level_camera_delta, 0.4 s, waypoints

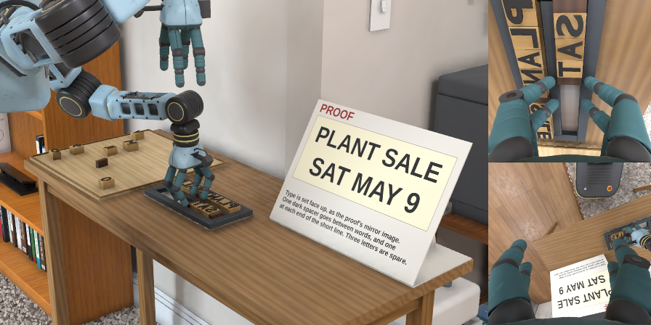R -111 311 1335, 0 100 0, -30 0 95, 112, tips 19 -66 131, 19 66 131, -19 66 131, -19 -66 131. L -131 694 1685, 2 100 5, -77 5 -63, 38, tips 19 27 131, 19 -27 131, -19 -24 131, -19 25 130. Base. Camera 736, 0 34 94, 100 0 0

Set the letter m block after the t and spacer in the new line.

R500500500500500500500t500500500i500500500m500500500r500500500 L476471553501500501499t500499500i500501500m500497500r500503500 B500500500
